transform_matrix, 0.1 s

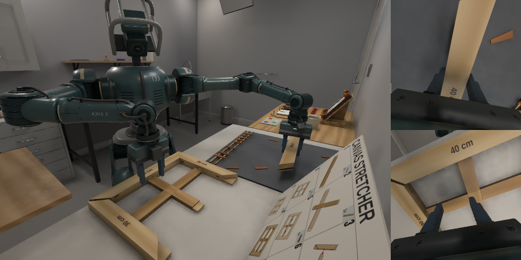R 443 -44 83, 0 1 -100, -34 94 1, 57. L 486 522 72, 0 0 -100, -83 -55 0, 44. Base. Camera 942 -122 422, -85 39 -35, 41 91 0
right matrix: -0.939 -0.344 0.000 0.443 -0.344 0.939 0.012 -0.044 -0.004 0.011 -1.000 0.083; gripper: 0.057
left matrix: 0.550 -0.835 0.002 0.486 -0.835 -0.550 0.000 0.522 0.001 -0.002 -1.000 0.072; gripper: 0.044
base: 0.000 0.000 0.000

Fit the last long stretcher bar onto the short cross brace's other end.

right matrix: -0.944 -0.331 -0.001 0.441 -0.331 0.944 0.011 -0.045 -0.003 0.011 -1.000 0.084
left matrix: 0.712 -0.702 -0.004 0.495 -0.702 -0.712 0.006 0.487 -0.007 -0.001 -1.000 0.090; gripper: 0.034
